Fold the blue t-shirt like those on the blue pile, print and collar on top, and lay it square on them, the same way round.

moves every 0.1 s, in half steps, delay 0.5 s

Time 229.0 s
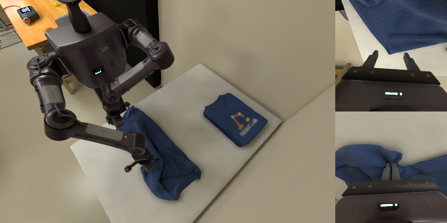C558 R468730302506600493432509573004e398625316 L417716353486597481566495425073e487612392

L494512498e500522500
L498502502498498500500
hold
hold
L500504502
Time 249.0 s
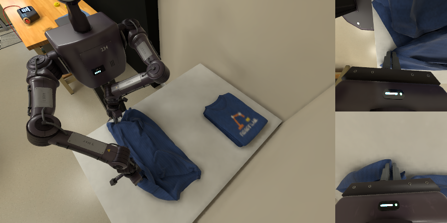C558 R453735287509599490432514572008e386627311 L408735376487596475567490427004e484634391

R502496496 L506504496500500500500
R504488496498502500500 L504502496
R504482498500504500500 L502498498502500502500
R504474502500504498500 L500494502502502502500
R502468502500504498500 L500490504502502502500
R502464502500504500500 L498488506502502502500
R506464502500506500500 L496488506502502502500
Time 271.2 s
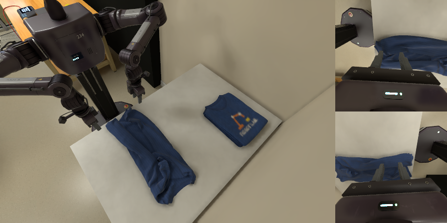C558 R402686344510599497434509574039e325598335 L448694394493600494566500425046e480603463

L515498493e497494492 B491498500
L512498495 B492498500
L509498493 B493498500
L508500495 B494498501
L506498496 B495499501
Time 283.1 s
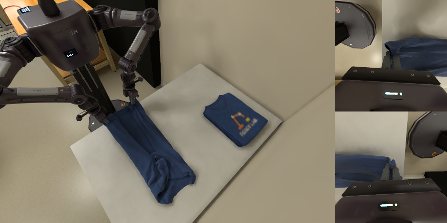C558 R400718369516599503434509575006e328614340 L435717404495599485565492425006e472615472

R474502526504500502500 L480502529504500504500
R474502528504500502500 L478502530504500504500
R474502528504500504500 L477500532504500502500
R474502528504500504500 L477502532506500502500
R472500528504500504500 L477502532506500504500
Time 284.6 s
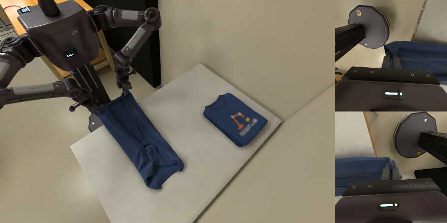C558 R381719388508599513435495575006e324617339 L419719426486599494566505425006e473617479

R493500508 L493500510502500502500
hold
L498498500500500500500
hold
hold
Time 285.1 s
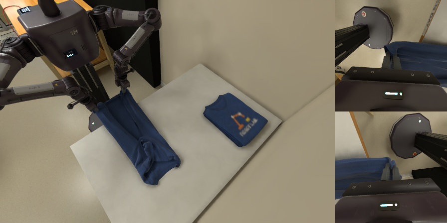C558 R377720393505599515435492575006e323618339 L416720431484599497566508425006e473619480

hold
R498498502
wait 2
R500492498 L502494498
R504484494 L504486494498500498500
R507478490498500498500 L509478491
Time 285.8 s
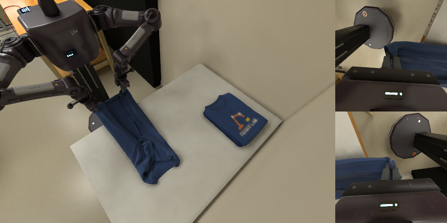C558 R376720393505599515435492575006e323619339 L415720432484599497565509425006e473619480

R509474489 L511472489498500498500
R511470487498498498500e498476502 L513468485498500498500
R513466485498498498500 L515466483498500498500
R513462483496500498500 L518464481498500496500e500472502
R516460481496500498500 L518460479496500496500e496472500
R518458477496500498500 L518458475496500498500e496476502
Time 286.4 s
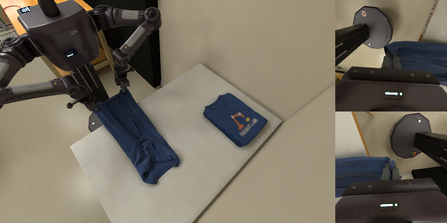C558 R378717392506599515435493575006e322617339 L416717431484599497565508425006e473617481

R520458475496500496500 L522458474496500498500
R522458476496500496500 L524458472496500496500
R522456472496500498500 L524456472496500496500
R524456470496500498500 L527456468496500496500
R524456470496500496500 L529456468496500496500
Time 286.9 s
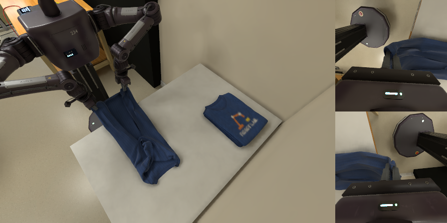C558 R382708387508599512434496575006e321610340 L421707425487599494566504425006e473611482

R526456470494500496500 L529458468496500496500
R527458468494500496500 L529458464494500496500
R529460466494500496500e504476506 L529458464494500496500e492478493
R529460464494500496500 L531460462494500496500e493476491
R531460464494500496500 L531462462494500496500
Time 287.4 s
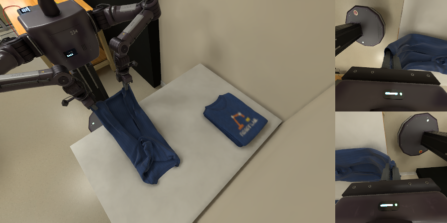C558 R388697380510599509434500575006e318604341 L427697418490599491566500425006e472605483

R531462464494500496500 L531462462494500496500
R529464462494500496500 L533462462494500494500
R529464464494500496500 L531466462494500494500
R529466464494500496500 L529468462496500496500
R529468464494500496500 L531468464496500496500
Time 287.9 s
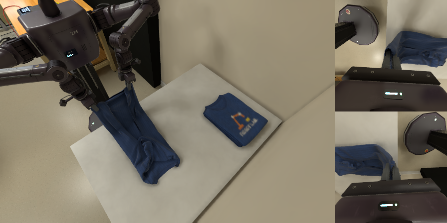C558 R396685370515599504434507575006e318598342 L437684407494599486565493425006e470599482

R529472466494500496500 L531470466494500496500
R527474468496500496500 L529474466494500496500e491486481
R524476470496500496500 L527476468496500496500
R522478472496500496500e515488507 L524478470496498496500
R520480473496500496500 L522482474496500496500
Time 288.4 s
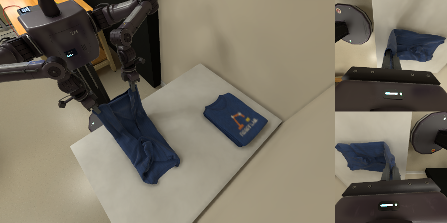C558 R405675359519598499435513575006e321595344 L446675396498598481565487425006e469596479

R520482475496502498500 L520484477496500498500
R516486481496500498500 L516486481496500498500
R513488485496500498500 L513488483
R507492490 L509490489498500498500
hold
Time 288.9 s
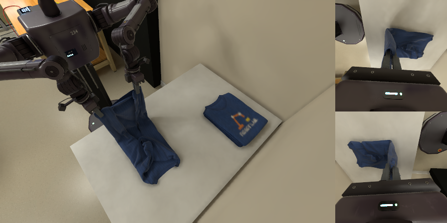C558 R413668350522597496435518574006e324592345 L454668386501597478565482426006e467592474

R498498502
hold
hold
hold
hold
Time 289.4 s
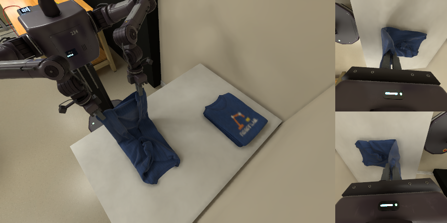C558 R417665345524597493436521574006e326590346 L459665380503597475564479426006e466591471

hold
hold
L500500502
R502504496 L502504496
R507510489498500498500 L507510490498500498500
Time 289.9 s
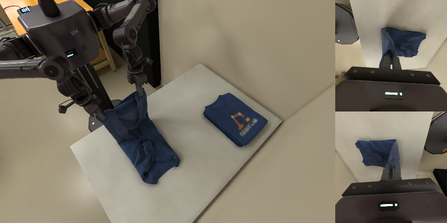C558 R417665345524597493436521574006e326590346 L459665380503597475564479426006e466591471

R511516485 L511516485
R514518481496500498500 L516520481496500498500
R518522477496500496500 L518524477496500498500
R518526477496500496500 L518524475496500496500
R518528473494500496500 L520526471496500496500
R520528471494500496500 L522528470494500496500e494512471
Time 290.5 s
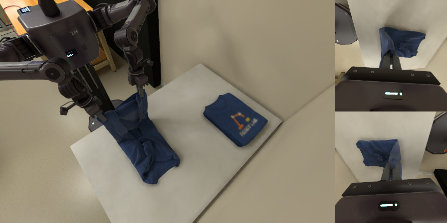C558 R419667343525597493436522574006e327591346 L460666379504597475564478426006e466592470

R522528472496500496500 L522530470494500496500
R522530472496500496500e526514502 L523530468494500496500
R522532470494500496500 L523532468494500496500
R524530470494500496500 L525532468494500496500
R522530470494500496500 L524530470494500496500
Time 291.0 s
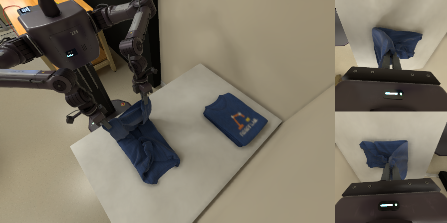C558 R424674336528596489437526573006e331595345 L466674371506596472563474427006e466596465

R522528472494500496500 L522528472494498496500
R520528475496500496500 L518526471496500496500
R518526475496500496500 L518524473496500496500
R516522477494500496500 L516524477496500496500
R514518481 L516520481496500498500
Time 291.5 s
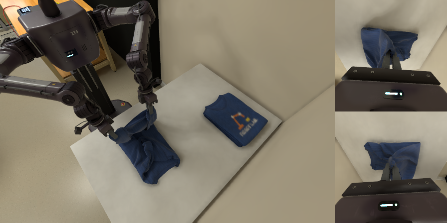C558 R431683327531594486438531572006e336599345 L473683362510594467562469428006e464600458

R511514487498500498500 L513516485496500498500
R509512491498500498500 L509510489
R502506494 L502504494498500498500
hold
hold
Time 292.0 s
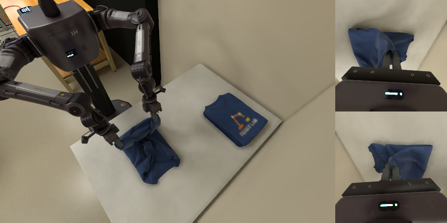C558 R437691320534592482439536570006e341605345 L478691354513593464561464429006e462606452

hold
L500498502
R500498502
hold
R498498504
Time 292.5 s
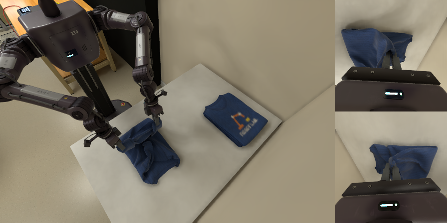C558 R439693317535592481439537570006e344607346 L480693351514592463561463430006e461608449

L498498504
R496498506 L496498506 B501500500
R494498506 L495498508 B503500500
R494498506 L493498508 B504500500
R494498506 L493500508 B504500500
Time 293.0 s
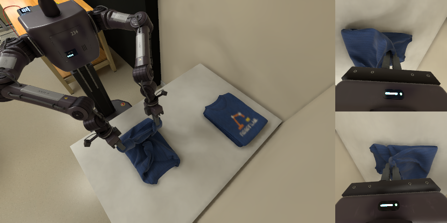C558 R439693317535592481439537570006e344607346 L480693351514592463561462430006e461608449

R491498509 L493498510 B505500500
R491498513 L491496513 B506500500
R491498513 L489498513 B506500500
R489498513 L489500513 B507500499
R487498515 L487498515e500494502 B508500499
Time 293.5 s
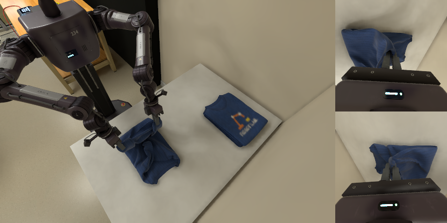C558 R439693318535592481439537570006e343607345 L480693351514592463561462430006e463608449

R487498515 L487498517 B509500500
R487498517e496494500 L487500517 B510500500
R484498519 L486498519 B511500500
R484500519 L484498519 B511500500
R482500519 L484498521 B511500500
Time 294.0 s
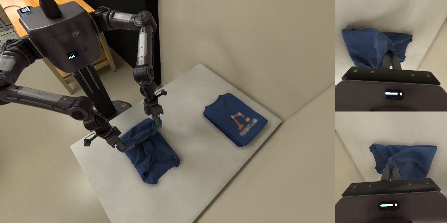C558 R439693318535592481439537570006e343607341 L480693351514592463561462430006e466608450

R482498521 L482498521 B512500499
R482496523 L480498523 B513500499
R482498523 L480500523 B514499500
R480500523 L482500523 B514499500
R480498523 L480498525 B514500500
